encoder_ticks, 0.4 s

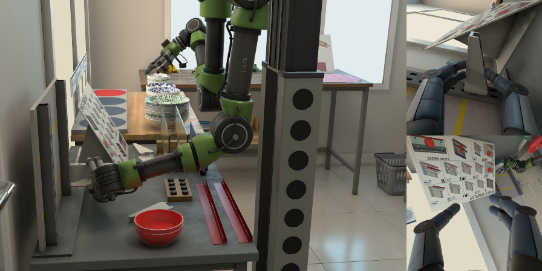R joints 87 -6 139 55 -107 -146, 274 -433 286, 64 55 -53, -46 83 31, 52, tips 0 -35 145, 12 34 147, -12 34 147. L joints -1 -1 76 59 -71 -91, 483 -6 48, 26 -96 10, -5 -12 -99, 24, tips 0 22 144, 12 -19 146, -12 -20 146. Torso joints 657. Base. Camera 395 1522 591, -15 -95 -28, -99 15 2
3032,1983,3625,2672,828,383,52,0,-35,145,12,34,147,-12,34,147,2041,2032,2913,2718,1235,1011,24,0,22,144,12,-19,146,-12,-20,146,657,0,0,2048

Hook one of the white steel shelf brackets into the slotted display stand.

3032,1983,3625,2672,828,384,52,0,-35,145,12,34,147,-12,34,147,2042,2032,2912,2716,1235,1013,33,0,27,144,12,-23,146,-12,-25,147,656,0,0,2048
